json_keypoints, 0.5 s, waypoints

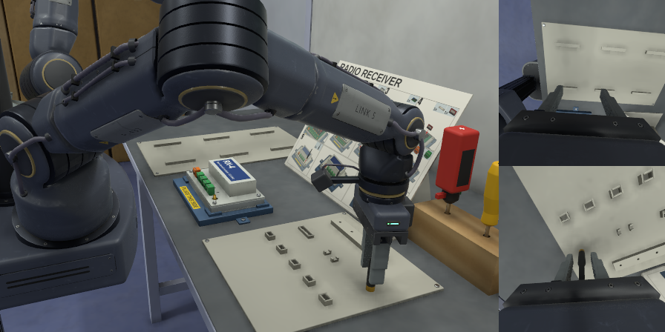R 480 -383 40, 0 0 -100, 33 95 0, 34. L 393 325 166, 0 0 -100, 100 -1 0, 72. Base. Camera 82 -869 443, 35 86 -37, 93 -37 0
{"right": {"points": [480.4, -383.1, 159.9, 471.6, -408.0, 39.8, 489.2, -357.2, 40.0]}, "left": {"points": [392.7, 325.6, 286.1, 439.0, 325.1, 166.2, 347.1, 325.7, 166.0]}, "base": [0.0, 0.0, 0.000]}

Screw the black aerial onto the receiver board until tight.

{"right": {"points": [480.2, -382.9, 160.0, 477.1, -391.9, 40.0, 483.6, -373.0, 40.0]}, "left": {"points": [392.7, 325.7, 285.7, 438.9, 325.2, 165.8, 347.0, 325.9, 165.6]}, "base": [0.2, 0.1, 0.000]}
